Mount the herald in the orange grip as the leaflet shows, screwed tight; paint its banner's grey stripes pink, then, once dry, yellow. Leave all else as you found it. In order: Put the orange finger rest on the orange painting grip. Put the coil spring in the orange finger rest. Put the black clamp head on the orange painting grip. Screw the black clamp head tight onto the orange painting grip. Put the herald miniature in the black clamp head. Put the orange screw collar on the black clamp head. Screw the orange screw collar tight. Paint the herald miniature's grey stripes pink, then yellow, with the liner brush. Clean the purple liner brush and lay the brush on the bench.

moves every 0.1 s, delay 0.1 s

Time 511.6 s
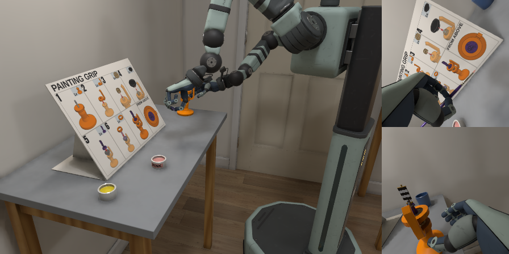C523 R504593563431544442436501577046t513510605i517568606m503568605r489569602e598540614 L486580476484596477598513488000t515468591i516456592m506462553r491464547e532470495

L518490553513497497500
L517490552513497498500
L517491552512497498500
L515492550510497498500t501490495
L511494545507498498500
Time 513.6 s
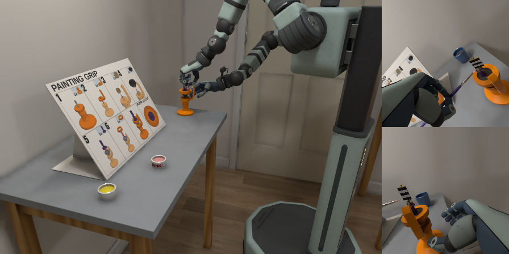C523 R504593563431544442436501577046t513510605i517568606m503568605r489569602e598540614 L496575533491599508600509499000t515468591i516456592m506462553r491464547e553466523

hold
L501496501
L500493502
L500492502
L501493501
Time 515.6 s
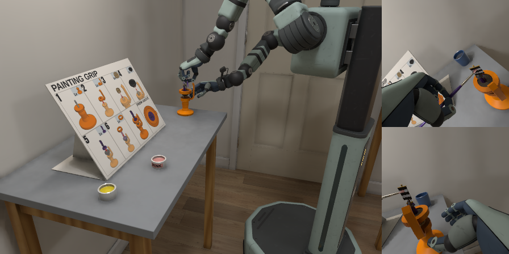C523 R504593563431544442436501577046t513510605i517568606m503568605r489569602e598540614 L495572535491599508600509499000t515468590i516456592m506462553r491464547e555465523

Le496500497
L503500501e494500495
L501500500e493501495
L500499499i503512490e494501496
L499499497e495501498
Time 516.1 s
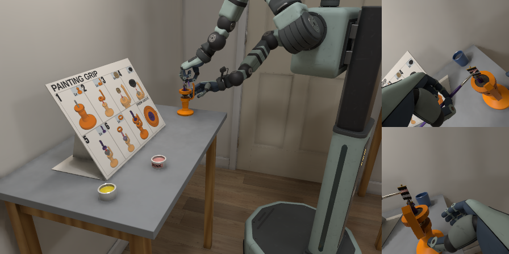C523 R504593563431544442436501577046t513510605i517568606m503568605r489569602e598540614 L496572536491599508600509499000t515468590i516456592m506462553r491464547e554465521

L499499497e496501499
L499500497e496502499
L498499497
L498499496
L498499497
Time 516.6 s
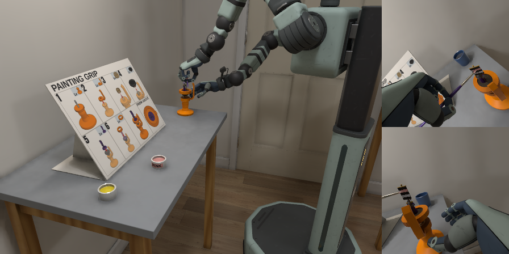C523 R504593563431544442436501577046t513510605i517568606m503568605r489569602e598540614 L495572535491599507600509500000t515468590i516456592m506462553r491464547e552464520

L499499497
L499499497
L499499496
L499500496
L501500496
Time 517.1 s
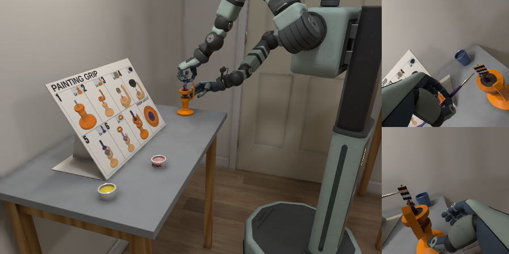C523 R504593563431544442436501577046t513510605i517568606m503568605r489569602e598540614 L494572533491599507600509499000t515468590i516456592m506462553r491464547e551464519

L503499496
L504499496
L505502499
L505505502
L504505504
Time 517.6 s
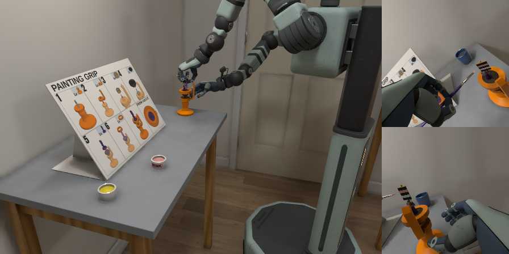C523 R504593563431544442436501577046t513510605i517568606m503568605r489569602e598540614 L494572532491599508600509500000t515468590i516456592m506462553r491464547e551464518

L503504504
hold
hold
hold
L501500501
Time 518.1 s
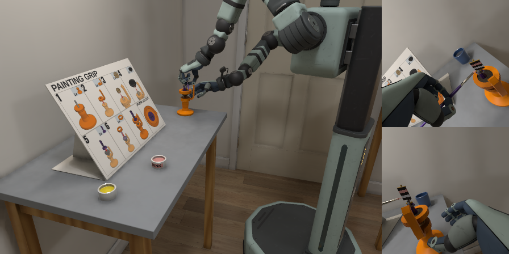C523 R504593563431544442436501577046t513510605i517568606m503568605r489569602e598540614 L495574533491599508600509500000t515468590i516456592m506462553r491464547e551466520

L500501502
L499501502
L499500502
L500499502
L502499502
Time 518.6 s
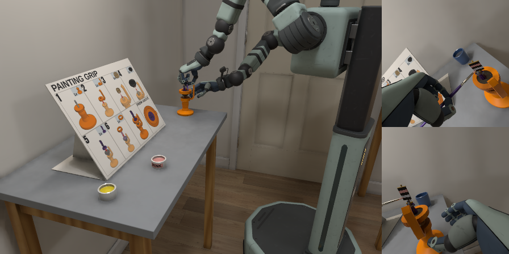C523 R504593563431544442436501577046t513510605i517568606m503568605r489569602e598540614 L495575534491599508600509500000t515468590i516456592m506462553r491464547e551466521

L503499502
L503499503
L503499503
L504499503
L504499502
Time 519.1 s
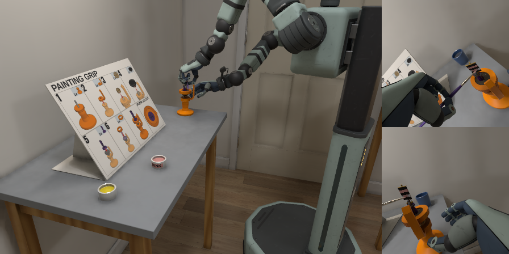C523 R504593563431544442436501577046t513510605i517568606m503568605r489569602e598540614 L495575536491599507600509499000t515468590i516456592m506462553r491464547e551466522

L503499502
hold
L500500499
L499500497
L499499497
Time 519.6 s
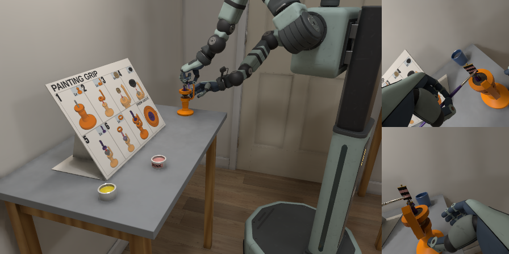C523 R504593563431544442436501577046t513510605i517568606m503568605r489569602e598540614 L496575537491599508600509499000t515468590i516456592m506462553r491464547e552466522

L499499497
L498499496
L498499496
L498499497
L499499497
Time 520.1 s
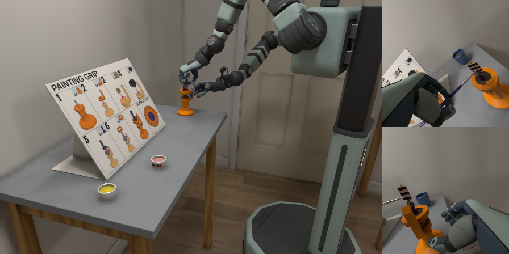C523 R504593563431544442436501577046t513510605i517568606m503568605r489569602e598540614 L495575535491599508600509500000t515468590i516456592m506462553r491464547e551466521

L499500497
L499500497
L499499496
L500499496t500491496i503513489
L502499495
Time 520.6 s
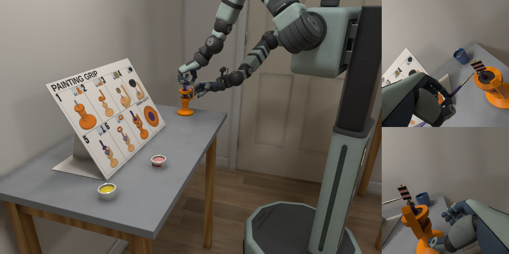C523 R504593563431544442436501577046t513510605i517568606m503568605r489569602e598540614 L494575533491599508600509499000t515468590i516456592m506462553r491464547e550466520

L504499495
L506498495
L506497496
L506497496
hold
